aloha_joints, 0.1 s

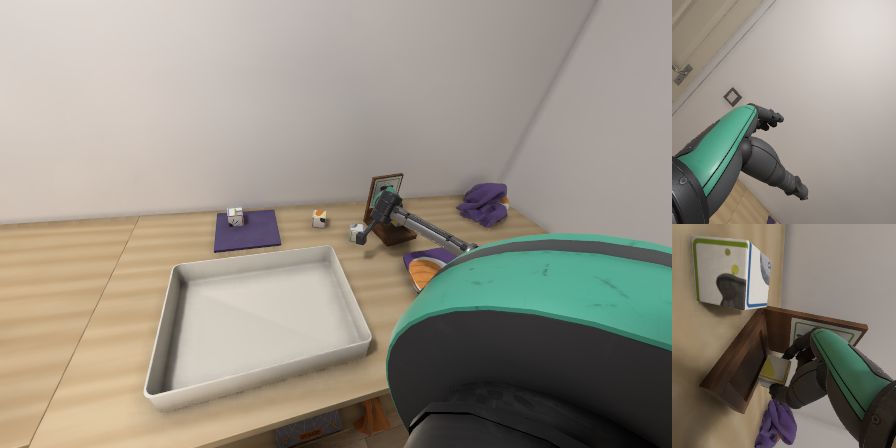R joints -16 61 22 97 2 -65 12, 393 -714 859, -28 -77 -57, 94 -35 1, 22, tips 15 21 124, 16 71 125, 7 45 63, -10 43 56, -22 42 51. L joints 58 50 -5 108 84 -46 76, 555 212 1337, 27 -96 3, -94 -28 -19, 96, tips 15 12 123, 21 -106 124, 4 -106 125, -13 -107 122, -28 -104 102. Torso joints 222. Base. Head -48 31. Camera 127 -67 1287, 49 -64 -59, -74 -66 11
[1.017, 0.881, -0.090, 1.880, 1.467, -0.807, 1.320, 1.00, 0.015, 0.012, 0.123, 0.021, -0.106, 0.124, 0.004, -0.106, 0.125, -0.013, -0.107, 0.122, -0.028, -0.104, 0.102, -0.277, 1.062, 0.389, 1.686, 0.038, -1.138, 0.206, 0.23, 0.015, 0.021, 0.124, 0.016, 0.071, 0.125, 0.007, 0.045, 0.063, -0.010, 0.043, 0.056, -0.022, 0.042, 0.051, 0.222, 0.000, 0.000, 0.000, -0.843, 0.535]

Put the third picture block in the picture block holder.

[1.021, 0.881, -0.091, 1.878, 1.467, -0.808, 1.321, 1.00, 0.015, 0.012, 0.123, 0.021, -0.106, 0.124, 0.004, -0.106, 0.125, -0.013, -0.107, 0.122, -0.028, -0.104, 0.102, -0.246, 1.086, 0.341, 1.669, 0.028, -1.150, 0.238, 0.07, 0.016, 0.035, 0.122, 0.017, 0.058, 0.122, 0.007, 0.045, 0.063, -0.010, 0.044, 0.055, -0.021, 0.042, 0.051, 0.221, 0.000, 0.000, 0.000, -0.843, 0.534]
